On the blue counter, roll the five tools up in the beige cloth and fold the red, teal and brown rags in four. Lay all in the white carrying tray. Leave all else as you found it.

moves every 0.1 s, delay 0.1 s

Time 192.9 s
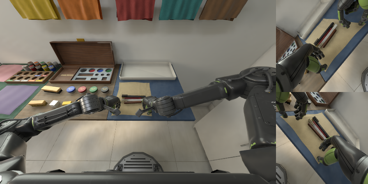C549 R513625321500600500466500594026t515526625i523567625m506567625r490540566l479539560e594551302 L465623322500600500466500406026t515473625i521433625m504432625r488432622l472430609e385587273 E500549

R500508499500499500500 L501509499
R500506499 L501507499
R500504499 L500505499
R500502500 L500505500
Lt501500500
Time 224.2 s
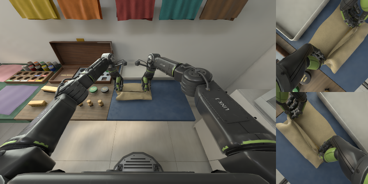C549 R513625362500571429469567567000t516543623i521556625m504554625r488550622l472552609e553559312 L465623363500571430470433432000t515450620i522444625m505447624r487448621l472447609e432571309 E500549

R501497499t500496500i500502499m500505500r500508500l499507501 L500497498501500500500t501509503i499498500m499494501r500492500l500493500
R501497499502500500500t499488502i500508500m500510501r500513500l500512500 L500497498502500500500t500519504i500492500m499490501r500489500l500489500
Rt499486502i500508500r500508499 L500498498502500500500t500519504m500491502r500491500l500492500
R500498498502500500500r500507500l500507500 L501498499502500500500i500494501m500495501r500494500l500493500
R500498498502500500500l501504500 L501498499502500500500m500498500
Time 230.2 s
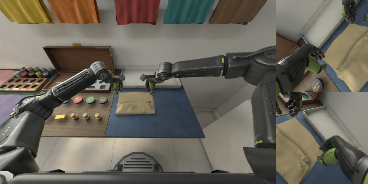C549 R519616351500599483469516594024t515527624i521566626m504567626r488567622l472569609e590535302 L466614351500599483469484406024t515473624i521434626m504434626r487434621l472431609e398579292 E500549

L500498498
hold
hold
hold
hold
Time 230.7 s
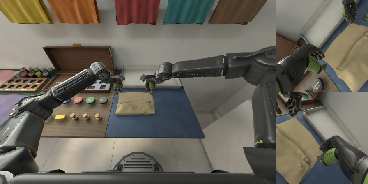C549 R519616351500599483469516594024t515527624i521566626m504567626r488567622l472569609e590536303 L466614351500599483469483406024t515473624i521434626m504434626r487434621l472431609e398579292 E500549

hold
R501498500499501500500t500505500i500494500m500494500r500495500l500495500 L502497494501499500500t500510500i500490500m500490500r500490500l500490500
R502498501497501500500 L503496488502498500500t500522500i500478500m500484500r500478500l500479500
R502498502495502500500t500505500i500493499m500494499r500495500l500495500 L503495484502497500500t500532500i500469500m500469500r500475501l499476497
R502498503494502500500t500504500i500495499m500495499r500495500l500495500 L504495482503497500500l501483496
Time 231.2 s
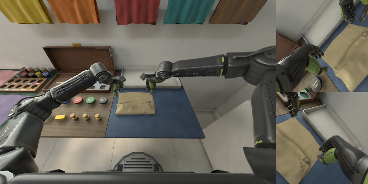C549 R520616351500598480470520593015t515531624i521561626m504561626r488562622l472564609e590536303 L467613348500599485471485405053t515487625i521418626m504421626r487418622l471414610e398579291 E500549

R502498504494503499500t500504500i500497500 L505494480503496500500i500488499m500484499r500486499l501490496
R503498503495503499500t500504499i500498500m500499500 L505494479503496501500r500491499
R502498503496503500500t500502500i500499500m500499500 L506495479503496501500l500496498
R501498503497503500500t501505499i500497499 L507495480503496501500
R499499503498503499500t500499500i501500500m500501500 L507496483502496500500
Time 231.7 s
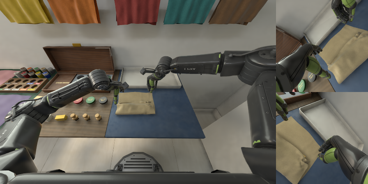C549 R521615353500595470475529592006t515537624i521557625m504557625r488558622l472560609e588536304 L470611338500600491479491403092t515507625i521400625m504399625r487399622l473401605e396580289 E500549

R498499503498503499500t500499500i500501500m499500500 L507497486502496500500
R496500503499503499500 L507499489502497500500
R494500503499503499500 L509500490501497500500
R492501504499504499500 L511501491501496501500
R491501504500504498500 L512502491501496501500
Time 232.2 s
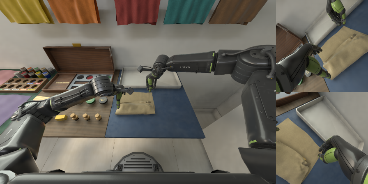C549 R519615355499594467481532593006t515536624i521557625m503557625r488558622l472560609e584537306 L474611331500600494486494401092t515507625i521400625m504399625r487399622l473401605e398582290 E500549

R490501503500504498500 L512503492501496500500
R489501503499504499500 L513504492501496500500
R489501502499504499500 L514504492502496500500
R489502502500504499500 L515504493502496500500e515504507
R490502501500503499500 L515505493501496500500
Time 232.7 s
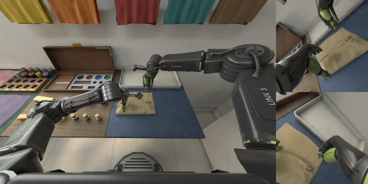C549 R513617357500594466489534593006t515536624i521557625m503557625r488558622l472560609e576537309 L481613328500600497494497400092t515507625i521400625m504399625r487399622l473401605e405586294 E500549

R491501501500503499500 L515505494501496500500
R490501500500503499500 L515506494501496500500
R490502499501503499500 L514506494501496500500
R490503499501503499500 L513505494501496500500
R491503499500502499500 L512504495501497501500
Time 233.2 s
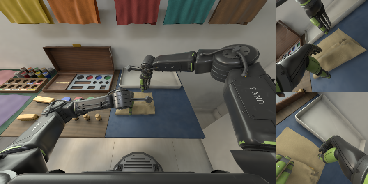C549 R507618358499594466496534594006t515536624i521557625m503557625r488558622l472560609e569538310 L489617325500600499501499400092t515507625i521400625m504399625r487399622l473401605e414590297 E500549

R491502498500502499500 L511504495501497501500
R491502499500502499500 L510504496501497500500
R492502499500502499500 L508503496
R494501499 L505501497500499500500
R497500499 L503500498500499500500
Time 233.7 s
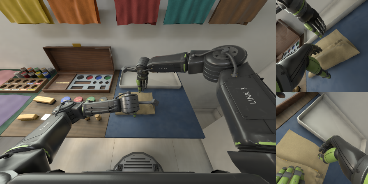C549 R502620358500594466500534594006t515536624i521557625m503557625r488558622l472560609e564539312 L494619323500600500506500400092t515507625i521400625m504399625r487399622l473401605e421592298 E500549

hold
hold
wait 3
L500499500
hold
hold
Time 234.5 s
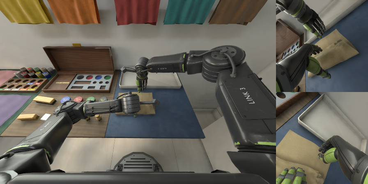C549 R502620358500594466500534594006t515536624i521557625m503557625r488558622l472560609e563540312 L494619323500600500507500400092t515507625i521400625m504399625r487399622l473401605e422593298 E500549

hold
L501501499
L501504499
L502506499
L503506499
L503506498
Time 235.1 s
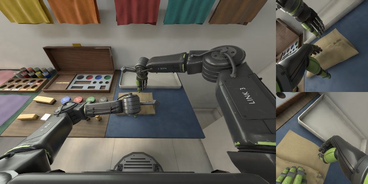C549 R502620358500594466500534594006t515536624i521557625m503557625r488558622l472560609e563540312 L495621324500600500507500400092t515507625i521400625m504399625r487399622l473401605e423593297 E500549

L503506498
L502505499
L501504499e499499501
L501502499
hold
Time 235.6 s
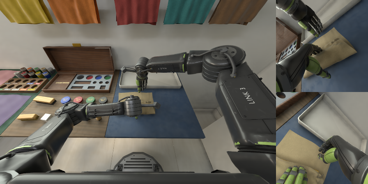C549 R502620358500594466500534594006t515536624i521557625m503557625r488558622l472560609e563539312 L496624323500600500507500400092t515507625i521400625m504399625r487399622l473401605e423594297 E500549

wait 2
L500501500
L500502501
L500502502
L500502503m501500501
L500502504
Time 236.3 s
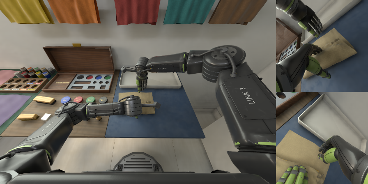C549 R502620358500594466500534594006t515536624i521557625m503557625r488558622l472560609e563540312 L496624324500600501507501400092t515507625i521400625m504400625r487399622l473401605e423594298 E500549

L500502504
L500502504
Lm500498501
L500502500
hold
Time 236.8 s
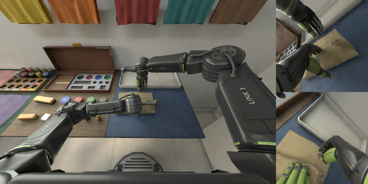C549 R502620358500594466500534594006t515536624i521557625m503557625r488558622l472560609e563540312 L496624327500600501507501400093t515507625i521399625m504399625r487399622l473401605e423593298 E500549

hold
hold
Lm500502500
hold
R500499499 L499502499i499502500
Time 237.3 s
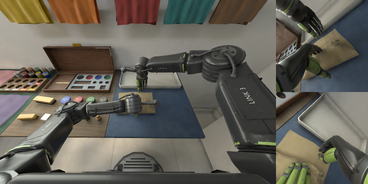C549 R502620358500594466500534594006t515536624i521557625m503557625r488558622l472560609e563540312 L496624327500600501507501400093t515507625i521399625m504398626r487399622l473401605e423593298 E500549

R497500499 L499502500
R494502499 L500502501
R492503499 L500503502498500500500m499502500
R492503499 L500503502
R493503499 L499504501498500500500i501501501
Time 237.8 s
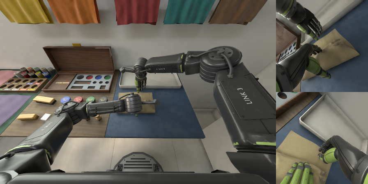C549 R500621358500594466500534594006t515536624i521557625m503557625r488558622l472560609e561540312 L496625328500600501507501400093t515507625i520400625m504399625r487399622l473401605e423593298 E500549

R494504499 L500505500m500502500
R496505499 L500504500498500500500m501500500
R497505499 L500502500498500500500
R498505499 Lm500499500
R498506499 L500501499i500499500m500499500
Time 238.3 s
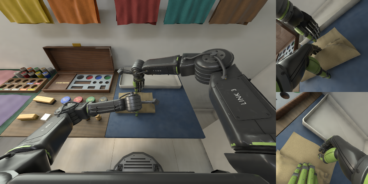C549 R497624358500594466500534594006t515536624i521557625m503557625r488558622l472560609e558543312 L496627329500600498507498400092t515507625i521400626m504401625r487399622l473401605e423594297 E500549

R499507499 L500501499499500500500
R499506499 L500501498
R499505500 Li500501500m500499501
R499503500 Lm500499501
Li500501499
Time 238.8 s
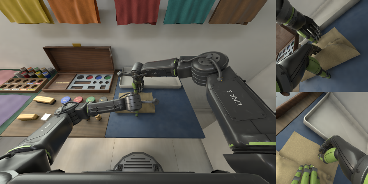C549 R496628358500594466500534594006t515536624i521557625m503557625r488558622l472560609e557545313 L496627329500600497507497400093t515507625i521399626m504400625r487399622l473401605e423594297 E500549

hold
hold
Li500499501
hold
hold
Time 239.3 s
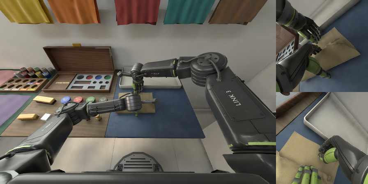C549 R496628358500594466500534594006t515536624i521557625m503557625r488558622l472560609e556545313 L496627328500600497507497400093t515507625i521399625m504400625r487399622l473401605e423594297 E500549

Li500501500
hold
hold
R500500499 L500501499
Lm500499500
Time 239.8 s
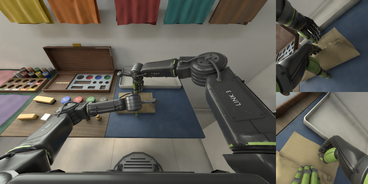C549 R496628358500594466500534594006t515536624i521557625m503557625r488558622l472560609e556545313 L496627328500600497507497400092t515507625i521399626m504400625r487399622l473401605e423594297 E500549

R500501499 L500500499
hold
L500500498
Ri500501501 L500500496
L500500494
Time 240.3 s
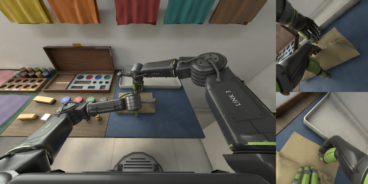C549 R496628358500594466500534594005t515536624i521556625m503557625r488558622l472560609e556545313 L496627328500600497507497400093t515507625i521399626m504399625r487399622l473401605e423594297 E500549

Ri501502501m501500500 L500500493
Ri501503501 L500500492m500502501
L500500490
Ri500504501 L500500490m500503501
L500500491m500504501
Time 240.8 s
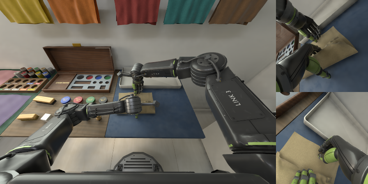C549 R496628358500594466500534594005t515536624i521555625m504557625r488558622l472560609e556545313 L496627325500600497507497400094t515507625i521399625m504397625r487399622l473401605e423595297 E500549

Ri500504501 L501500491m500504500
Ri500505501 L501500492m500504500
L501500493m500504500
L500500495
L500500497
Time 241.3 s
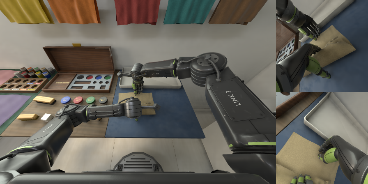C549 R496628358500594466500534594005t515536624i521556625m504557625r488558622l472560609e556545313 L496627321500600497507497400093t515507625i521399625m504399625r487399621l473401605e423596296 E500549

Ri501505502
hold
hold
Ri500506502 L500500498
L500500496
L500500495
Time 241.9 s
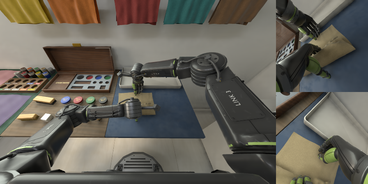C549 R496628358500594466500534594005t515536624i521556625m504557625r488558622l472560609e556545313 L496627320500600497507497400093t515507625i521399625m504400625r487399621l473401605e423596296 E500549

L501500494
L501500493e500499501
Ri501507501 L500500493
L500500493
Ri501507502 L500500493
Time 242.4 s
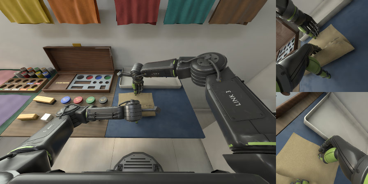C549 R496628358500594466500534594005t515536624i521556625m504557625r488558622l472560609e556545313 L496627318500600497507497400093t515507625i521399625m504399625r487399621l473401605e423596296 E500549

L500500493i500501500
L500500493i500502500
Ri500507502 L501500494
L501500495m500504501
Ri500508502 Li500502501
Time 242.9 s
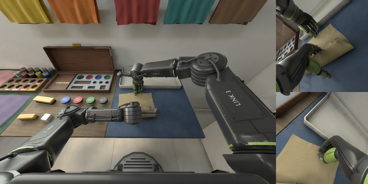C549 R496628358500594466500534594005t515536624i521557625m504557625r488558622l472560609e556545313 L496627315500600497507497400093t515507625i521399625m504399625r487399621l473401605e424597295 E500549

Li500502501
Li500503501m500505501
hold
Ri501508502
Li500503500
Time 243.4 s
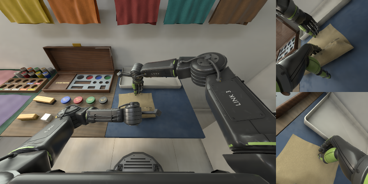C549 R496628358500594466500534594006t515536624i521557625m504557625r488558622l472560609e556545313 L496627315500600497507497400092t515507625i521399625m504400626r487399621l473401605e424597295 E500549

hold
L500501498m501503500
hold
Lt500496500m500500499r500505500l500505502
L501501499i500501500m500499500
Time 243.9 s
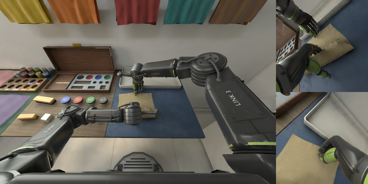C549 R496628358500594466500534594006t515536624i521557625m504557625r488558622l472560609e556545313 L496627315500600497507497400091t515507625i521400625m504400625r487399621l473402605e424597295 E500549

Ri501509502 L501501501500500500500t500496499r500505500l500505502
L501501502501500500500t500497500r500506500l499506501
L500500502t500496500r500506500l499505501
L500500503501500500500t500494500r500506501l499503500
L500500503r500507501l499499499
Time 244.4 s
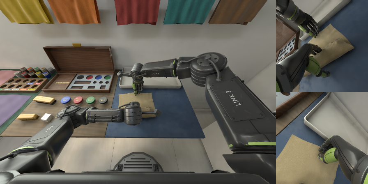C549 R496628358500594466500534594006t515536624i521557625m504557625r488558622l472560609e556545313 L496627316500600498507498400084t515500624i521401625m504400625r487405621l473417611e424597296 E500549

L500500503502500500500t500496500l499497498
Ri500508502 L500500503t500495500r501505500l499496498
L501500502501500499500t500495500r500505500l499493498
L501500502t500496500r500505500l499492498
L500500501501500500500t500496500r500505500
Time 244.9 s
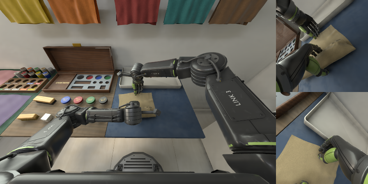C549 R496628358500594466500534594006t515536624i521558625m504557625r488558622l472560609e556545313 L496628318500600501506501400077t515492624i521401625m504400625r487411622l473416611e423597296 E500549

Lt500496500r500505500
Ri501507502 L500500500r500505500
Lt500496500r500505500
Lt500496500r501505500
Lt500496500r501505500
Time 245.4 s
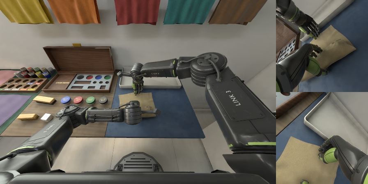C549 R496628358500594466500534594006t515536624i521558626m504557625r488558622l472560609e556545313 L496628318500600501506501400075t515490624i521401625m504400625r487415622l472410609e423597296 E500549

Lt500498500i500503501m500501500r500491500l500495498
Lt501489499i500508501m500503500
Lt501480497i500512501m500506500
Lt502477497i499513501m500507500r500499500l500499500
Lt501481497i499513500m500508500r500503500l500502501
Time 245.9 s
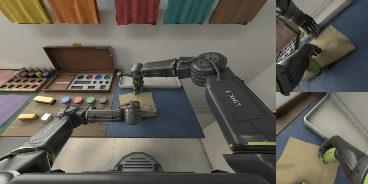C549 R496628358500594466500534594006t515536624i521558626m504557625r488558622l472560609e556545313 L496628318500600502506502400061t515481623i521407626m504403625r487407622l472407608e423597296 E500549

Lt502482497i499515500m500507500r500505500l500502501
Lt501482496i500517500m500507500r500503500l500501500
Ri500506501 Lt501481496l500501500
Lt501480495i500517500m500507500r501503500l500502501
hold
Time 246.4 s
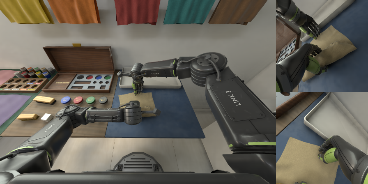C549 R496628358500594466500534594006t515536624i521558625m504557625r488558622l472560609e556545313 L496627318500600502507502400057t515479624i521408625m504408625r487409622l473412609e423597295 E500549

Ri500506502
hold
hold
Lt501479495
hold
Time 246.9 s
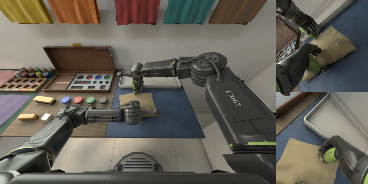C549 R496628358500594466500534594006t515536624i521558626m504557625r488558622l472560609e556545313 L496627318500600502507502400056t515479624i521409625m504408625r488409622l472411609e423597296 E500549

hold
Li500516500
Ri501506501
hold
hold
Ri501505502
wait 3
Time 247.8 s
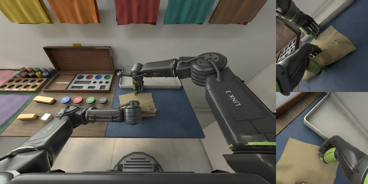C549 R496628358500594466500534594006t515536624i521557625m504557625r488558622l472560609e556545313 L496627318500600502507502400056t515479624i521409625m504408625r488409622l472411609e423597296 E500549

hold
hold
hold
Ri500506501
hold
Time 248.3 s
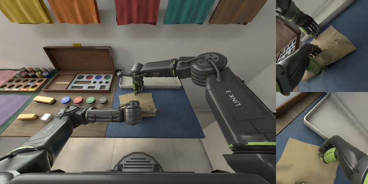C549 R496628358500594466500534594006t515536624i521557625m504557625r488558622l472560609e556545313 L496627318500600502507502400056t515479624i521409625m504408625r488409622l472411609e423597295 E500549

hold
Ri500505502
hold
hold
hold
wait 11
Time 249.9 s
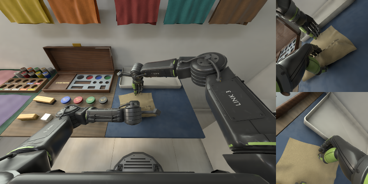C549 R496628358500594466500534594006t515536624i521557626m504557625r488558622l472560609e556545313 L496627318500600502507502400056t515479624i521409625m504408625r488410622l472411609e423597295 E500549

Ri501505501
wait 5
Ri500506501
hold
hold
hold
hold
Ri500505502
hold
hold
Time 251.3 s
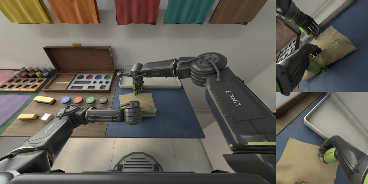C549 R496628358500594466500534594006t515536624i521558625m504557625r488558622l472560609e556545313 L496627318500600502507502400056t515480624i521409625m504408625r488410622l472411609e423597295 E500549

hold
Ri500505501
hold
hold
hold
Ri501504502
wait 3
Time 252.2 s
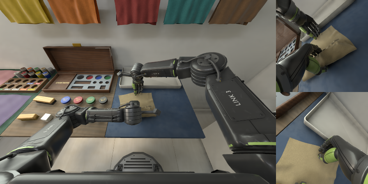C549 R496628358500594466500534594006t515536624i521557626m504557625r488558622l472560609e556545313 L496627318500600502507502400056t515479624i521409625m504408625r488410622l472411609e423597295 E500549

hold
Lm500507499
hold
Ri500505501
hold
Lr500503500
Ri500505501 Lt501485498i500513501m500505500r500501500l500498499
Lt500504502i500503501m500499500r500496500l500494498
Lt500521501i500495500m500493500r500493500l500490496
Ri501505501 Lt500526500i500493500m500492500r500490500l500491496
